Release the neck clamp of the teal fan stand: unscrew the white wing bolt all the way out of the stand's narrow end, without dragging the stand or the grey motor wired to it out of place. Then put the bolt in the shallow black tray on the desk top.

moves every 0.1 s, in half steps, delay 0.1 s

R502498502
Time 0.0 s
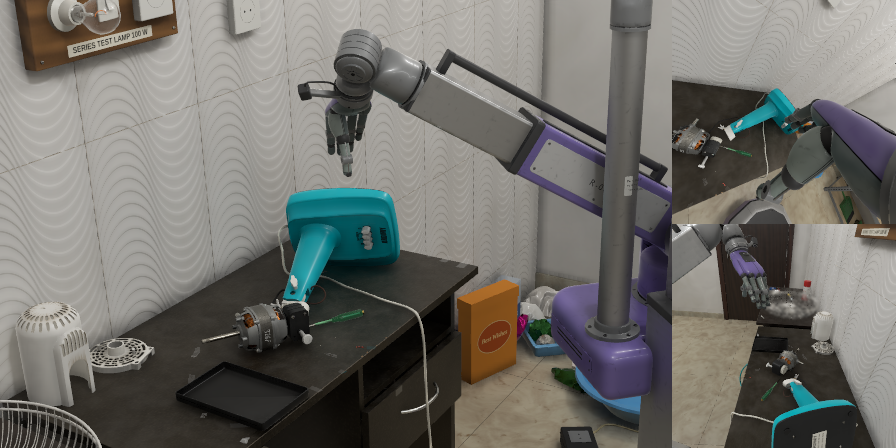C521 R496630668500600500482500598093t515490622i521603619m504605623r487605619l472601598e527592644

hold
Ri501500500r500493502l500498501
Ri502500500m501500500r500464501l501481507
Rm502500500r501441485l504457503
Ri502500500m502500500r503438464l509439482
Rr505459461l509450468
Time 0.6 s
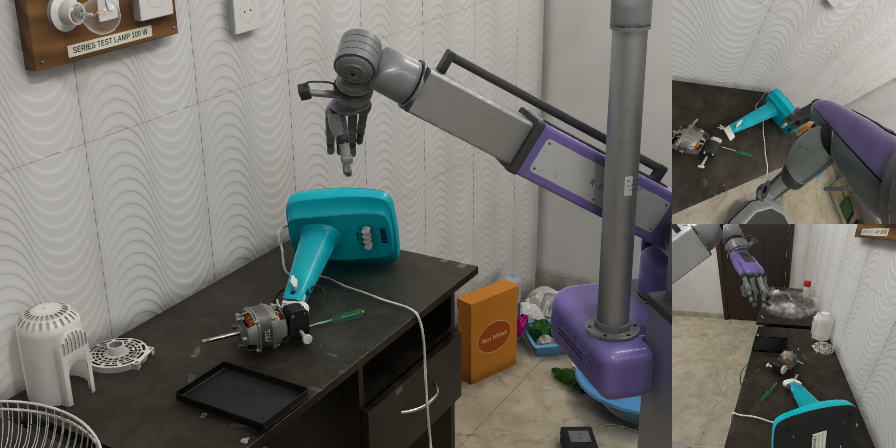C521 R496629668500600500482500598093t515490622i523603619m505605623r487560616l473573605e527592644

Rr503483471
Rr501497489l503492483
Rr500499495l502498494
R498508506500494500500t500504500i500497501m500496500r500499497l501499497
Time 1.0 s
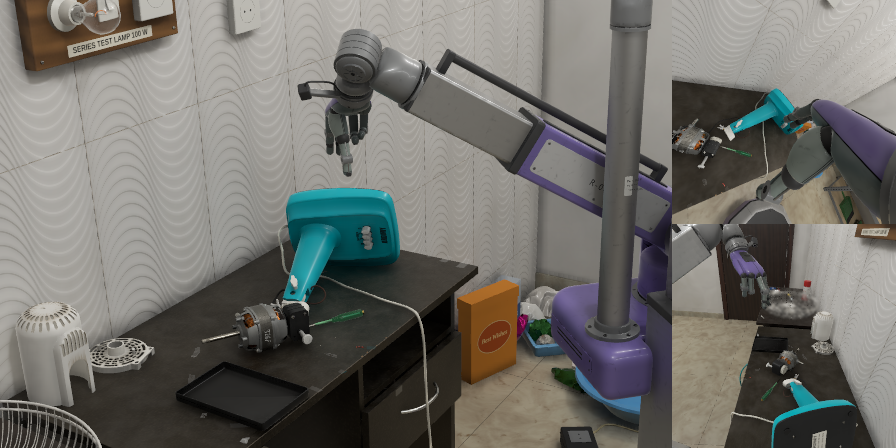C521 R496629668500600500482500598093t515490622i524603619m506605623r491532581l481533573e527592644

R487520515502482498500t500507500i500494502m500493500r500499497
R477538529502468494500t500510500i500491503m500490500
R466556539504454490500t500511500i500492502m500489500
R458572548506442490500t500511500i500491502m500489500
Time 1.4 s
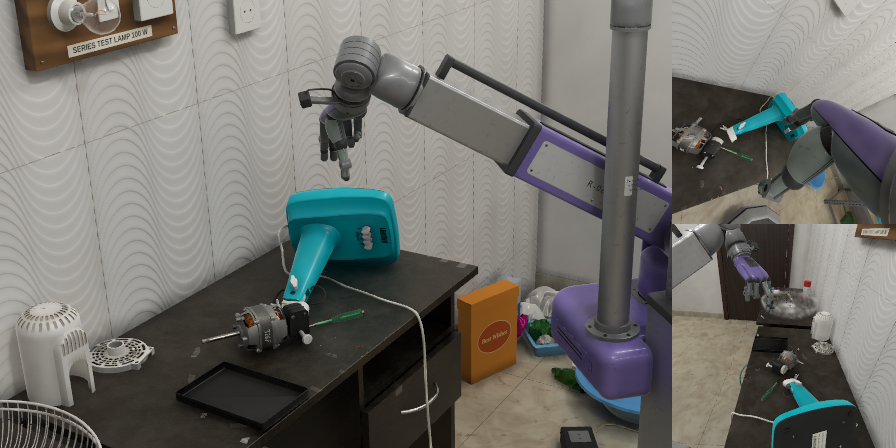C521 R493636672503600502466500594083t515498622i524596621m506597623r491532579l481532571e526599650

R450584556506432490500t500512500i500491501m500489500
R447592562506426488500t500510500i500490501m500489500
R447596562506424488500t500508500m500494500
R450598558506424488500t500506500i500494500m500495500
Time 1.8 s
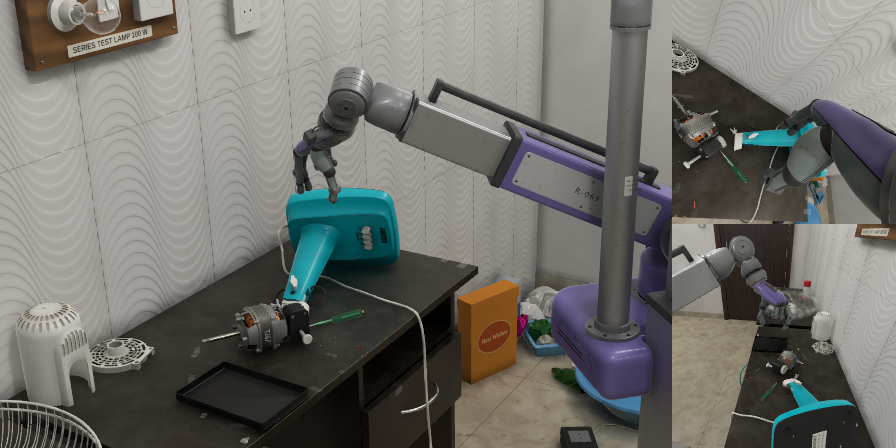C521 R483653684511599510425502567058t515511622i524585623m506584623r491532579l481532571e524614665

R452602558506422488500t500504500i500496500m500496500
R460600554506426490500t500498500i500496500
R466600549506430490500t500499500
R479590535504442492500t500501500
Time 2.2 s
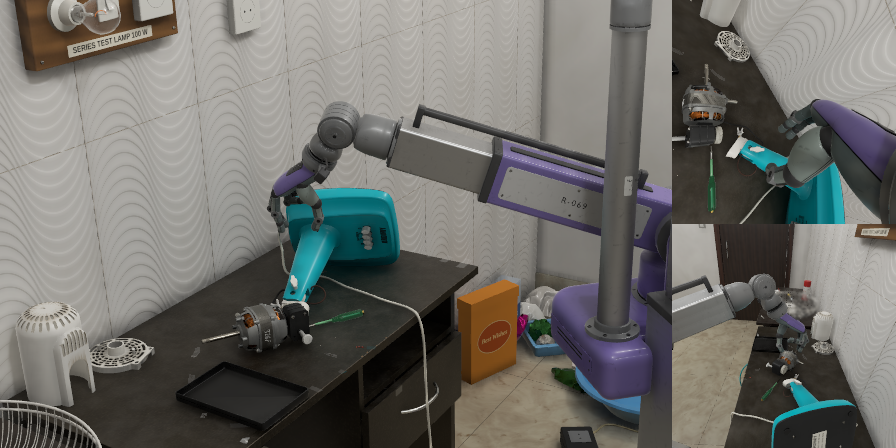C521 R473674696512597520402508520050t515514622i524580623m506579623r491532579l481532571e519631682

R489578524504458494500t500505499i499497500m500496499r500499498l501500499
R500558512502476498500t500501500i500499500m501500500r500500499l501500500
R504540508t500502500i500499500m500499500
R504522504t500499500i500501500m500502500
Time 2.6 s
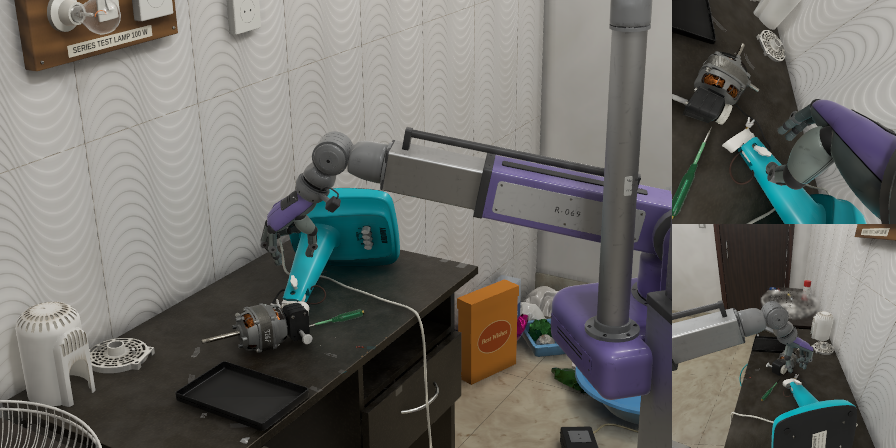C521 R471690700510596526401512493045t515517622i524578623m506577623r491531578l482532570e518642688

hold
Rm500501500
hold
hold
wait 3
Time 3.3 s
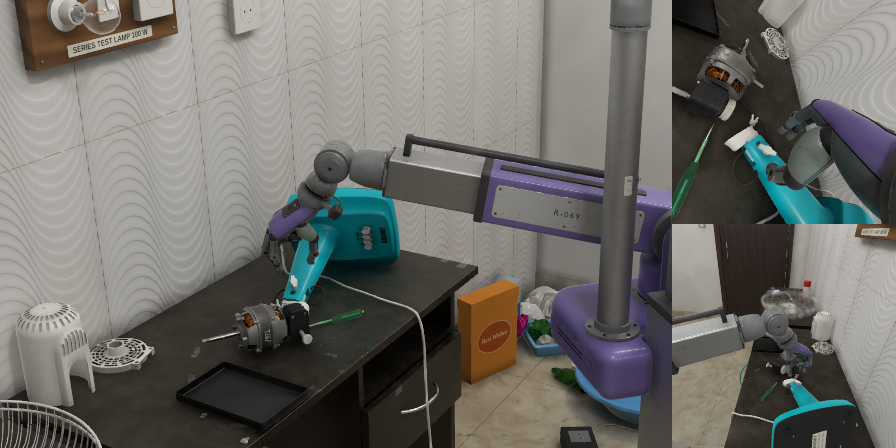C521 R471691701510596526401512494047t515516622i524578623m506579623r491532578l482532570e518643688

R502496500
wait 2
R502500500500498500500
R500514502500490498500t500504500i500496500m500496500
R498528504498484496500t500505500i500495500m500495500
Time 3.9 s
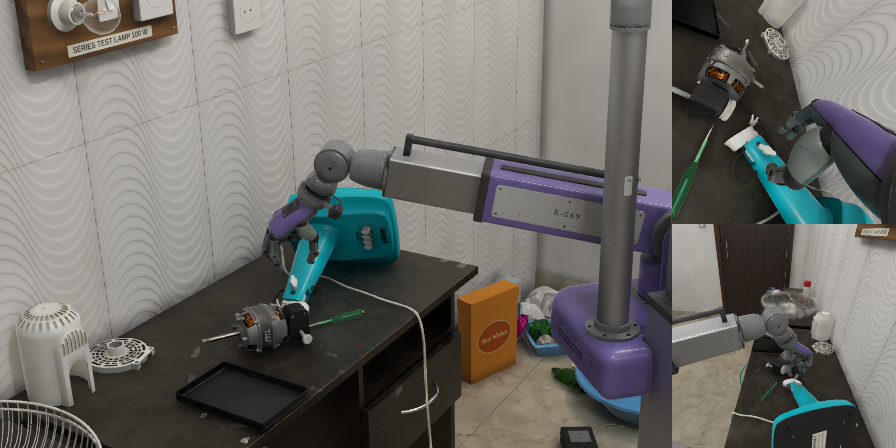C521 R471692701510596526401512492047t515516622i524578623m506579623r491532578l482532570e518643688

R496534506498482494500i500495500m500495500
R498534506498482496500t500504500i500494500m500495500
R500528506498488498500t500503500i500494500m500495500
R504522506t500503500i500494500m500495500
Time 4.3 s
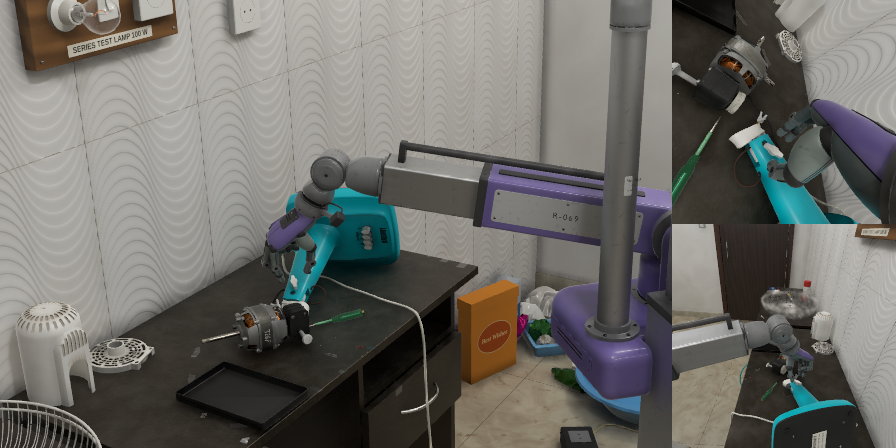C521 R470699702510596526403515480035t515521622i524572623m506572623r491532578l482532570e516649692

R504516506t500504500i500494500m500495500
R502508502t500504500i500494500m500495500
R502502500t500504500i500494499m500495500
R502500500t500504500i500494499m500495500
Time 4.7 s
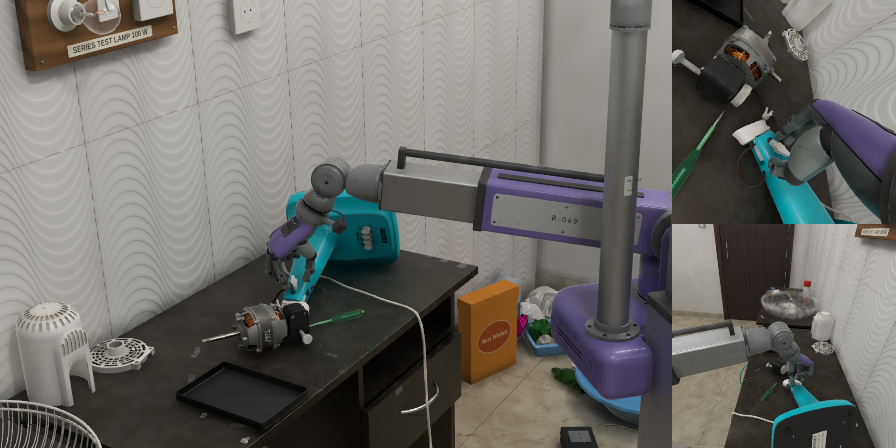C521 R471702702510596526404516479024t515526622i524564623m506566623r491532578l482532570e516651693

R502498500500498500500t500504500i500495499m500495500
Rt500505500i500498500m500495500
R502498500500494498500t499505500i500503501m500495500
R502498500498486496500t499505500m500497500
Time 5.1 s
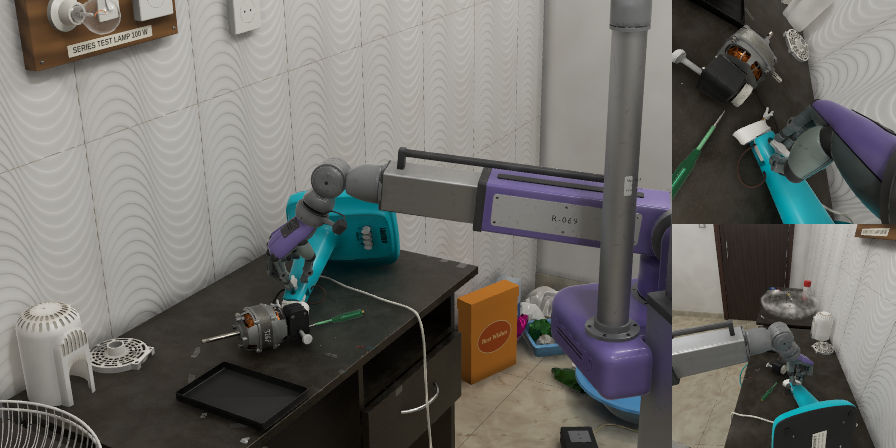C521 R471702702510596526404516478015t516530622i524561622m506561623r491532578l482532570e516651693

R502498500496462490500t500505500m500500499
R502498502493434482500t500505500m500501499
R502498502491408478500t500505500
R502498502491396478500t500504498i500496499m500497499
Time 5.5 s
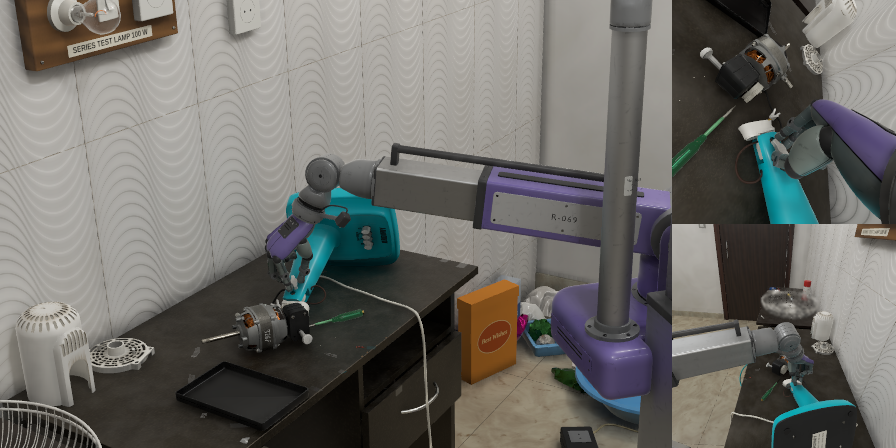C521 R471702702510596526419523446012t515535622i524564623m506561623r491532578l482532570e509649702

R504498500497400486500t501515493i499488497m500491497r500499497l501500498
R506498500500414494500t501526487i498481495m499486494r500499496l501499496
R504498500500448498500t501530484i497480494m499487493r500499496l502499496
R502498500500480500500t502529485i497484495m499487493r500499496l502499496
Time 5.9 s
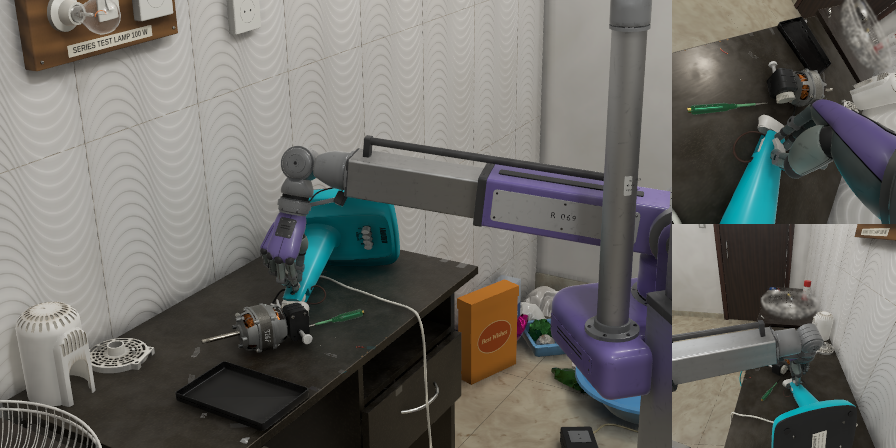C521 R471702703499596528471527408008t516536622i524561623m506557622r492531576l482531568e499649707

Ri497486496r500499496l502500496
Rr500499496l501499496
Rr500499496l501499496
Rt502515494i499493498m499493497r500500499l500500499
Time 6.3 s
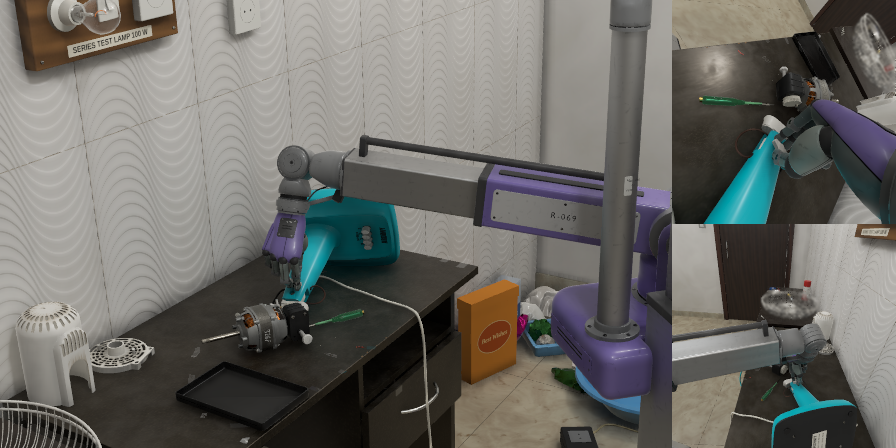C521 R471702703498596528474527407007t515536622i523560622m507557622r492530572l483530563e499649707

R500498500500498500500t500501500i500501500m499500500r500501502l500501502
Rt500499500m500501500l500500502
R502496500500500500500i500501500l500500502
R502490498502514504500t500500499i500501500m501501500
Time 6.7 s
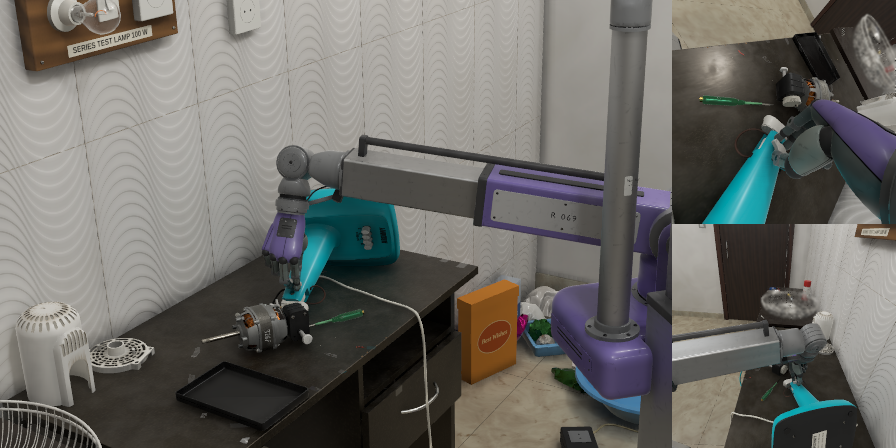C521 R471702703498596528475527407011t515534622i524562623m506559622r492530573l483530563e499648707

R500480494504534508500t500500499i500501500
R498476494502558508500t500495499i500505500m500505499l500501501
R496482496498578504500t500491500i500508500m500509500r500500502l500501503
R498492500498592508500r500501503l499501504
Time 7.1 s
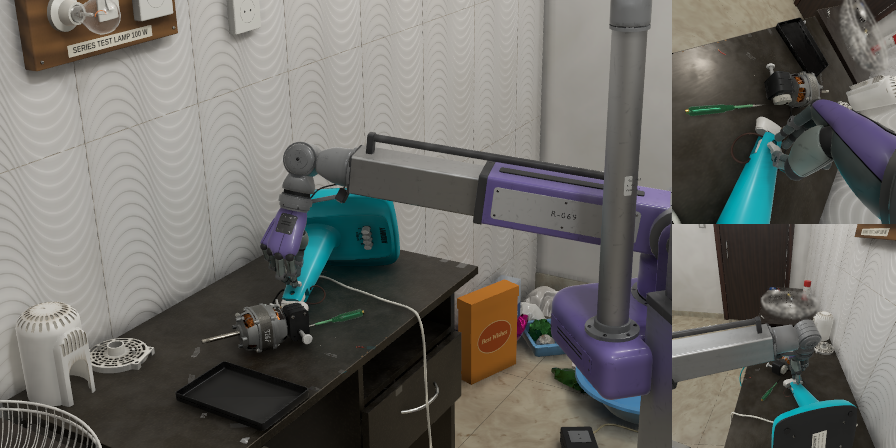C521 R470699702503596529448527419016t515532621i524565623m507562622r492531574l483531564e505646703

R500498500503604520500t500496501i500504500m500505501l499501504
R502498500509610528500i500500501r500501502
R502498498511612530500i500499500l500501503
R502498500513614533500l500501503
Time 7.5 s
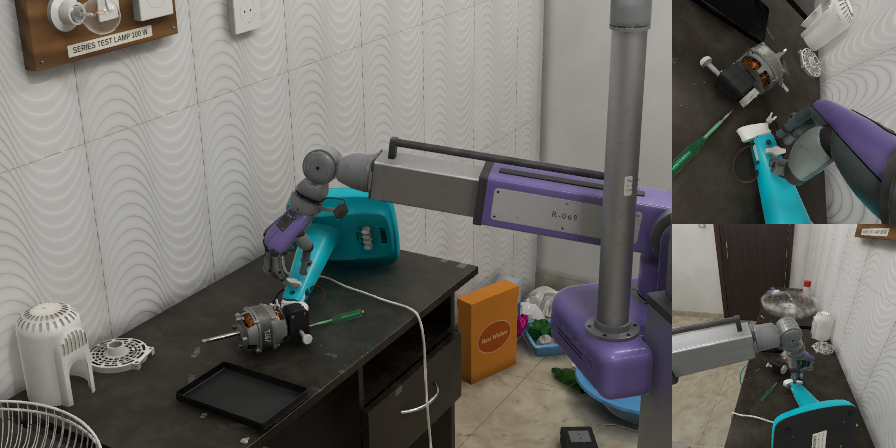C521 R470698702511596525404517478028t515526622i524570623m507569623r492532577l482532568e516648690

R502498500515614533500r499500501
R502498500515614533500
R500498500515612531500
R500498500515614531500
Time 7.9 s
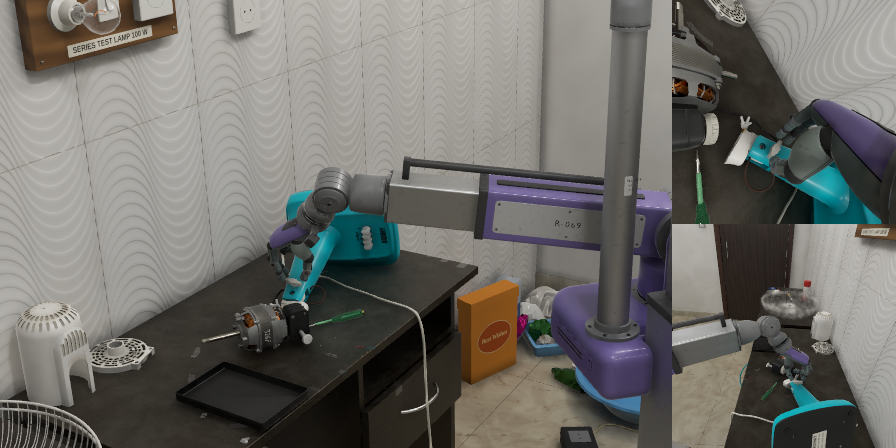C521 R470698702510597524418495557027t515526622i524569623m507569623r491532578l482532570e514653672

R500498500515614529500
R502498500513614529500
R502498502513612529500
R502498502513608527500
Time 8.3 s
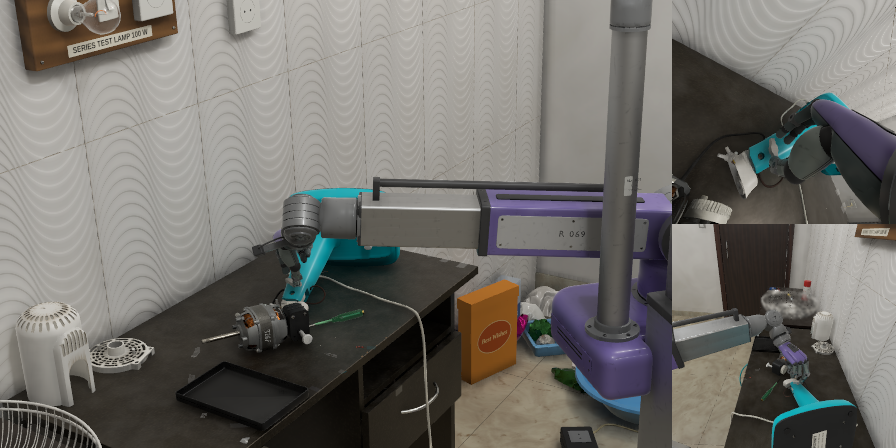C521 R470698702509597524488477596027t515526622i524569623m507569623r491532578l481532570e496657662

R500498500511602524500
R500498500507576516500
R502498502504540506500
hold
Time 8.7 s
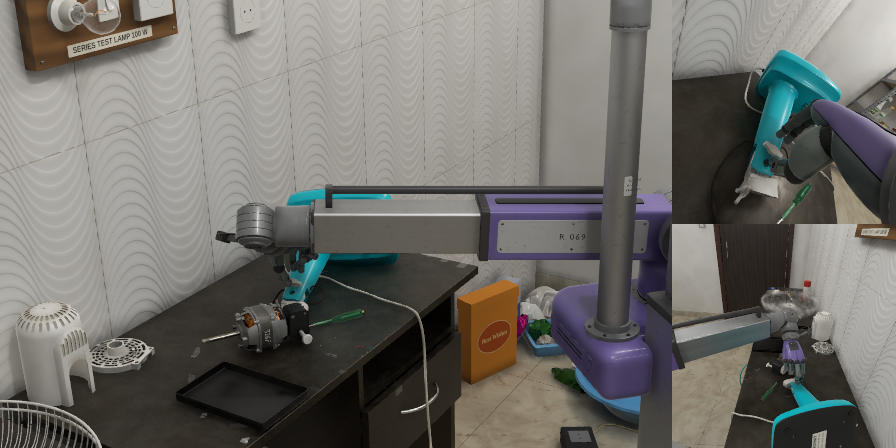C521 R470698702509596526549473583027t515526622i524569623m507569623r491532578l481532570e480658664

hold
hold
R500510504t500502500m500499500
R500520506500498498500t500506500i500497500m500495500
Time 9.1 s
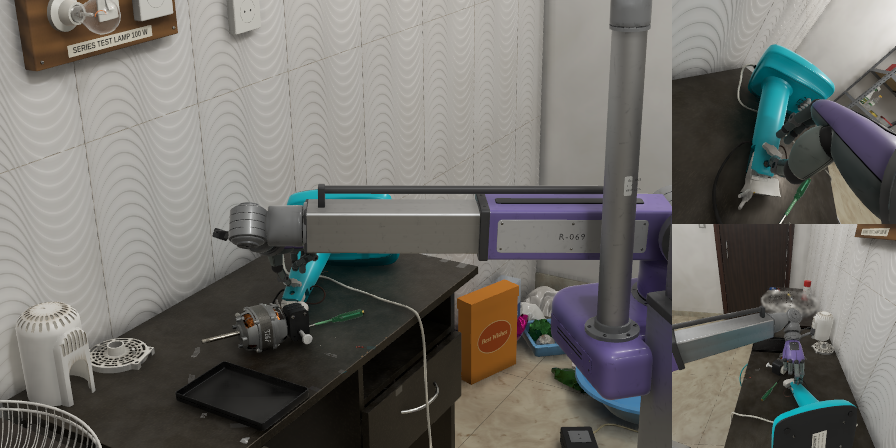C521 R470698702510596526551473582027t515526622i524569623m507569623r491532578l481532570e480659664

R500522506
R502514504t500505500m500495500
Rt500505500i500497500m500495500
R502500502500498500500t500505500m500495500
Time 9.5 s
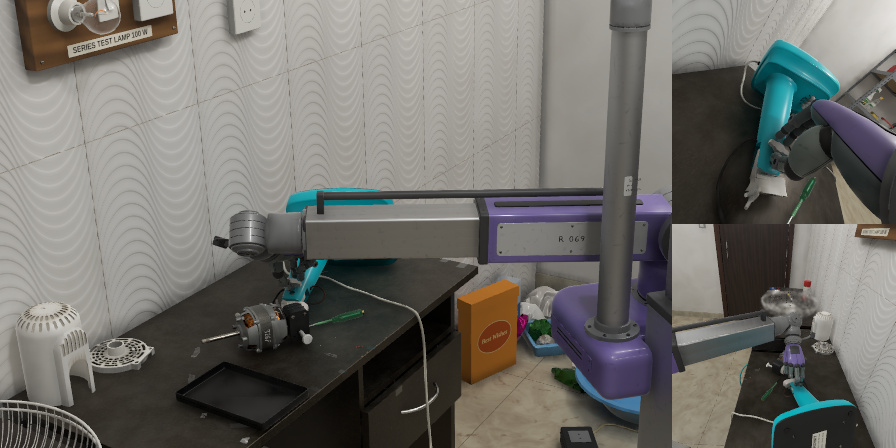C521 R470702703511596526550472582017t515532622i524566623m507563623r491532578l481532570e480662665

R500498502500494500500i500497500m500495500
R500498500498484496500t500499500i500497500m500495500
R502498500495448486500i500497500m499500500
R502498500491412478500i500497500
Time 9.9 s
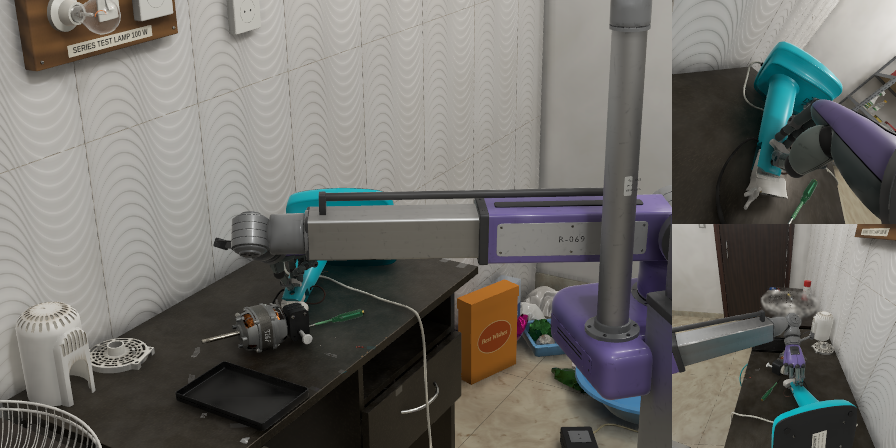C521 R470702703511596526541472587012t515534623i524563623m507559623r491532578l481532570e484662663

R502498500489392474500i500497499
R502498500487388471500t500508497i499498499m500495498r500499499l501500500
R504498498489386472500t502520492i498492498m500489496r501499496l501499497
R504498498489384472500t504529486i498487496m499484493l502499496
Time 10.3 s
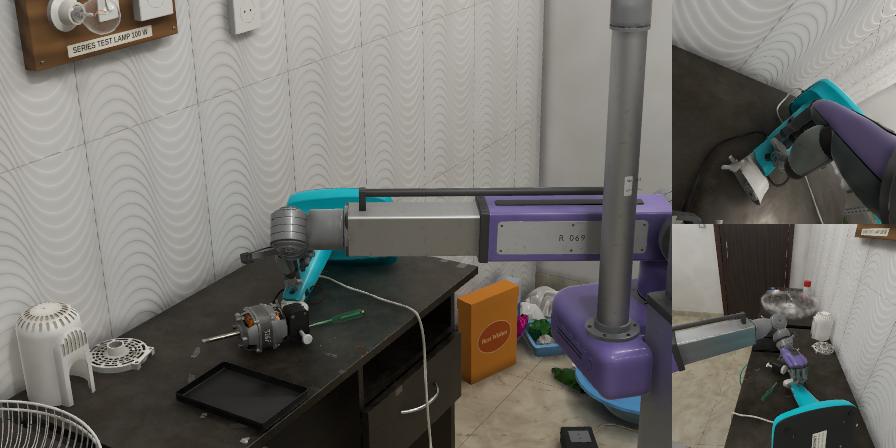C521 R470703703511596525465480592010t515535622i524562622m506558623r491531578l482532570e506659666

R502498498489386472500t504529485i498484495m499484492r500499496
R502498500487388471500t503527486r500499496l502500496
R502498500487386471500r500499496l502500496
R502498500485386471500r500499496
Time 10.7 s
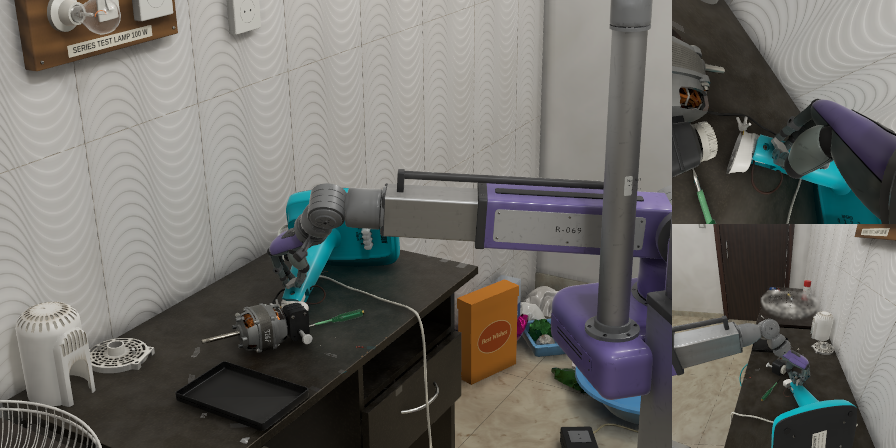C521 R470703703512596526407501537007t516537621i524561622m506558623r492530574l483531565e517654681

R502498498485386471500r500499496l501499496
R502498498485386471500
R502498498485386469500i497486496r500499496l500499496
R502498498487386471500r500499496
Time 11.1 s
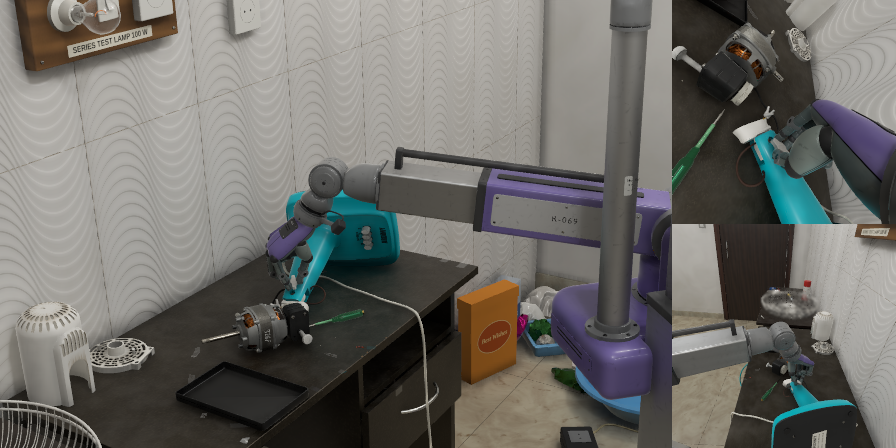C521 R470703703511596527412522457007t515537621i524560622m507557623r492529570l484530561e510650700

R504496498493386482500
R506498498498394492500i499487496r500500496l500501499
R504498498500432498500
R502498498500472498500
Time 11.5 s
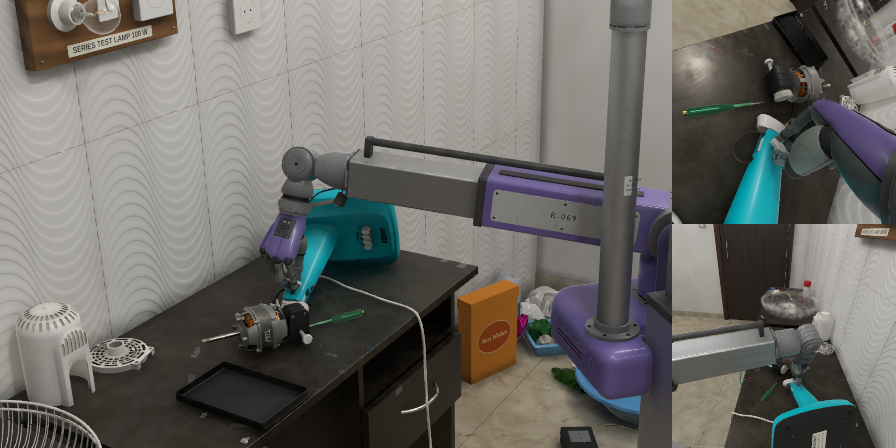C521 R470702703500596529469527409007t515536622i523559622m507557623r492528566l483530558e499649707

Ri497488496m498484492r500500497l501500500
hold
hold
Rt502515494i500494498m501492496r500500499
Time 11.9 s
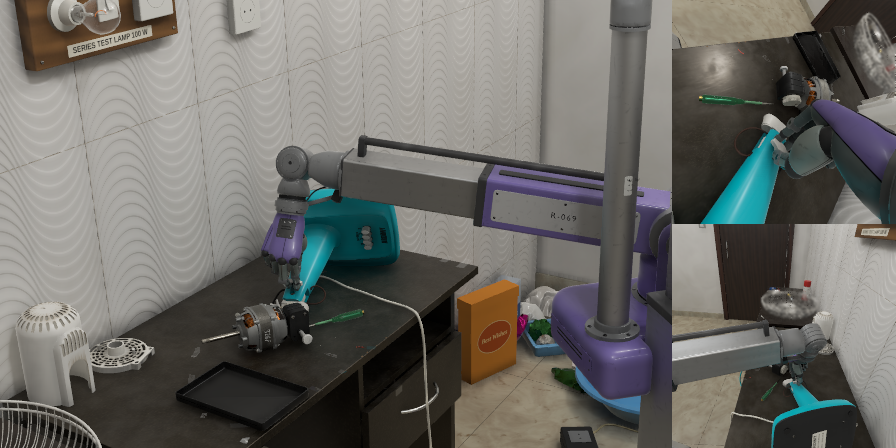C521 R471702703499596529475527407006t515536622i523559622m503556623r492528565l483531557e499649707

R502498500500500500500t501500500i501500500m502500500r500500501l500500501
Rt500499500m502502500
R502494498500506500500i500501500
R500486496502524506500t500500499m501501499
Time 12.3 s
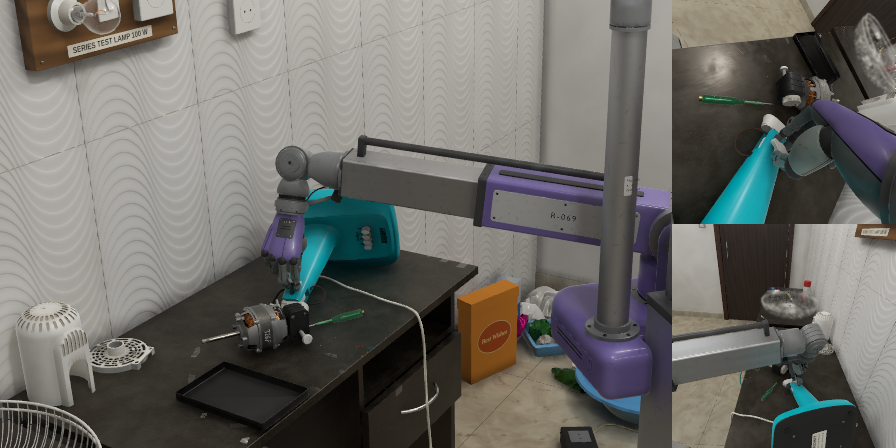C521 R470702703499596528475527407010t515534622i524561622m505558623r492528566l483531557e499648707

R498478494504546512500t500500499i500501500m501501499
R498478494502578510500t500496500i500504501m500505500
R496486498498602508500t500492500i500508500m500509500r500500503l500499505
R496494502499616518500m500509501r499502509l499500508
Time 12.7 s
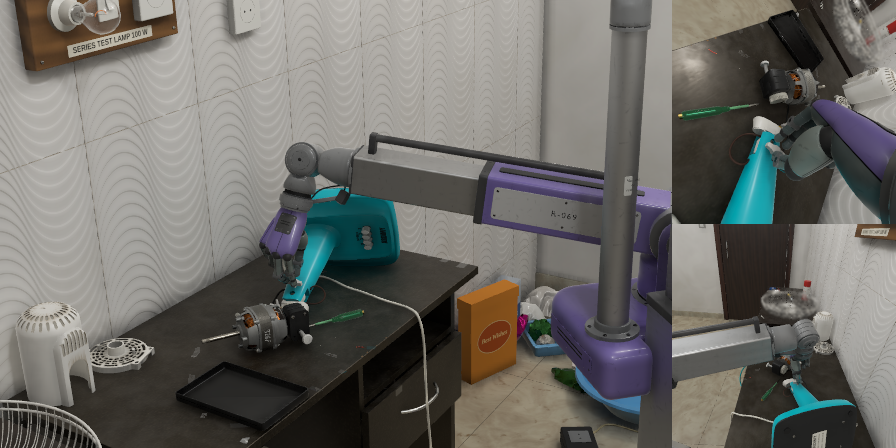C521 R470699702506596529438526426015t515532621i524563623m506561622r492528566l483531557e507646702

R498498502507618528500t500495500i500505500l500500506
R502498498511616532500l500502508
R502498498513614533500r500501504l500502507
R502498500515616533500r500501503l500501503
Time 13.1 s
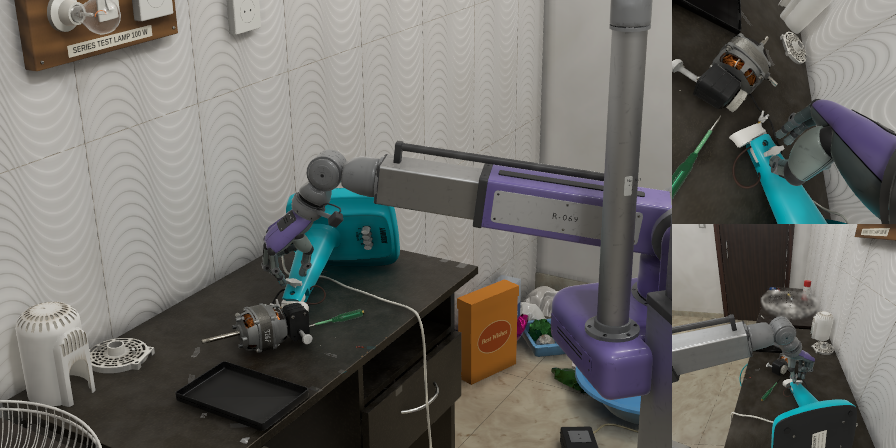C521 R470699702511596524401512499028t515526622i524569623m506569623r492530575l483531566e517649686

R500498500515618533500r500501502l500501502
R500498500515616533500l500501502
R500498500515616531500
R500498502515616531500
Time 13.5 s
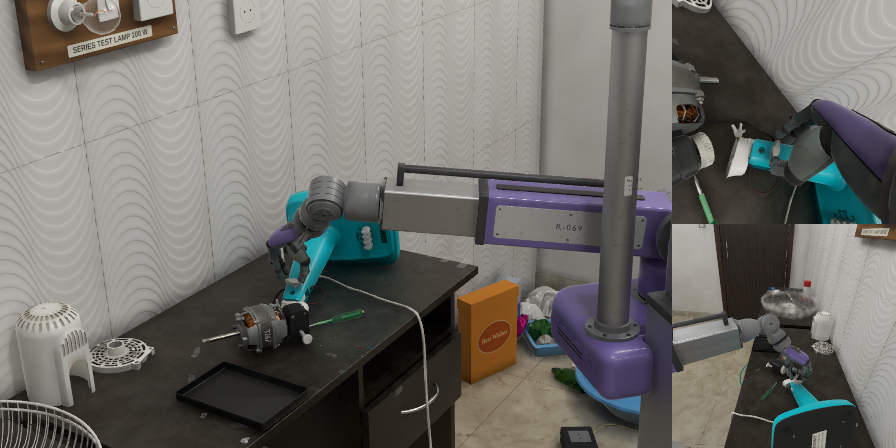C521 R470699702510597524433489573028t515526622i524570623m506569623r492531578l482532569e510655668

R500496502515618531500
R502498502515618529500l500500501
R502498500513610527500
R500498500509570516500
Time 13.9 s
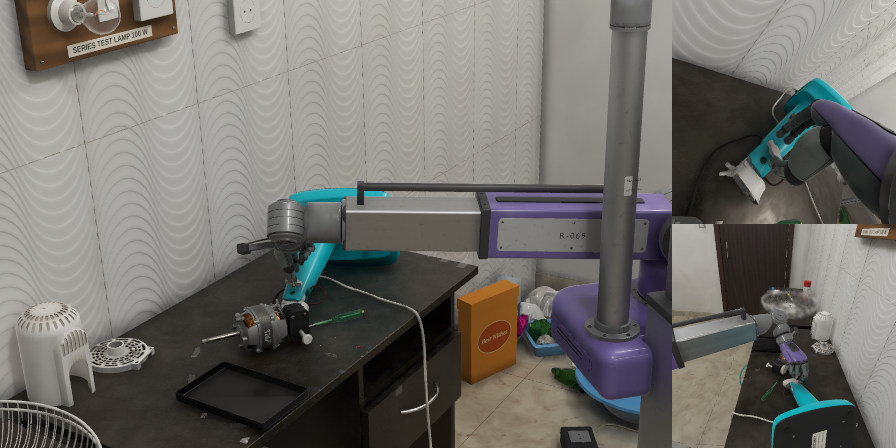C521 R470699702509596525512474596028t515526622i524570623m506569623r492532578l482532570e489658662

R500498500504530504500
hold
hold
R502498502500500500500
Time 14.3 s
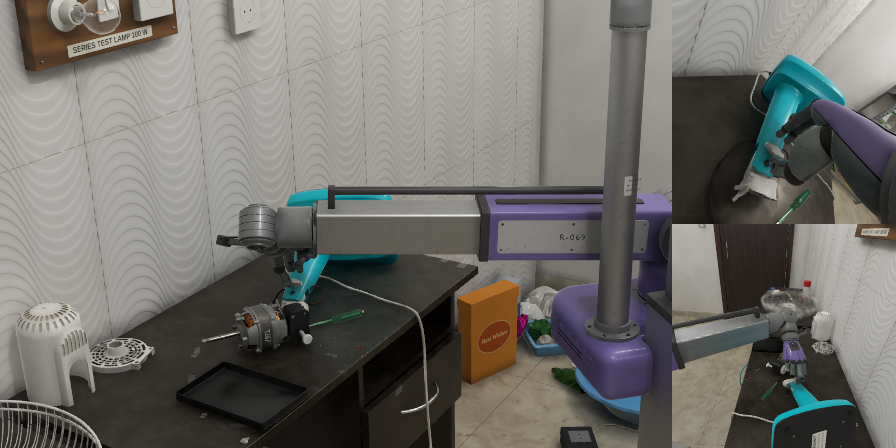C521 R470698702510596525534473590028t515526622i524570623m506569623r492532578l482532570e484658662

hold
R502504502502504502500t500503500i500496500m500496500
R504514504502510504500t500504500i500495500m500494500
R504518506502512502500i500494500
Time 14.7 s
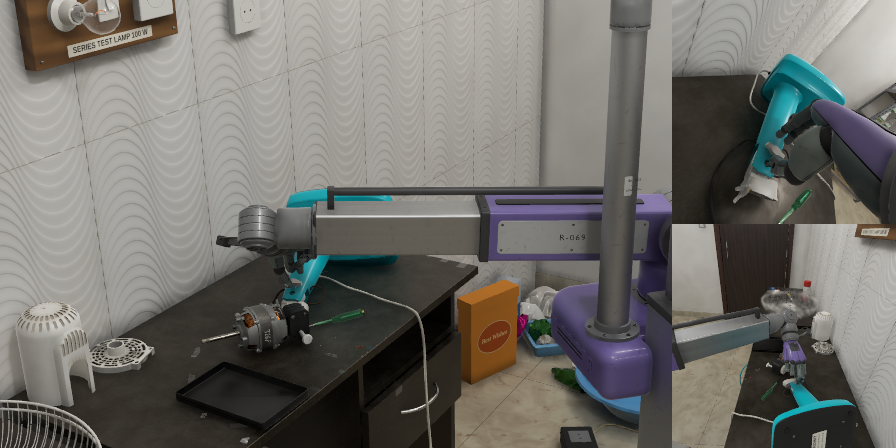C521 R470700702510596526537472589023t515528622i524567623m506566623r492532578l482532570e484660663

R504516506t500504501i500494500m500494500
Rt500503500i500495499m500494499
R502502502t500504500i500495499m500494500
R502498500498496500500t500505500i500496499m500495500
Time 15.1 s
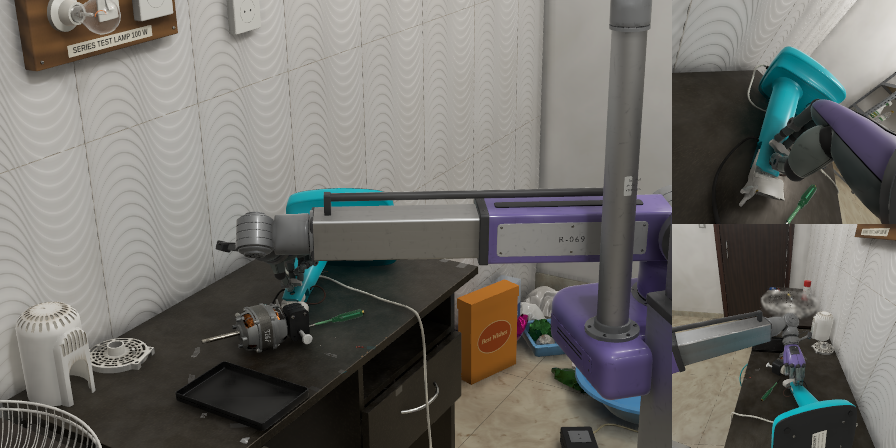C521 R470702703510596526540472587013t515532622i524560622m506559623r492532578l482532570e483662663

R502498500498490500500i500499500m500501500
R502498500496470494500t500504500i500504501m500501499
R502500500495438484500t501506498i499501500m500495498
R502498500491412476500t502516493i498493498m500488496r500499496l501499498
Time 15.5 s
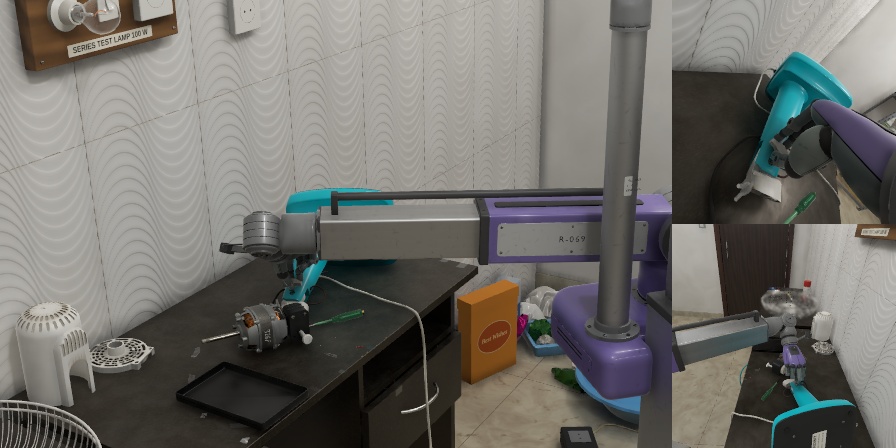C521 R470702703510596526517473595011t515535622i524562623m506559623r492532578l482532570e489662663

R502498500489396472500t503526486i497486496m499484493l501499496
R502498500489388472500t503528485i498485496m499484492r500499496l502499496
R504498500489386472500t502528485m498483491r500499496l502500496
R504498498487384471500i498486496r500499496l502500496
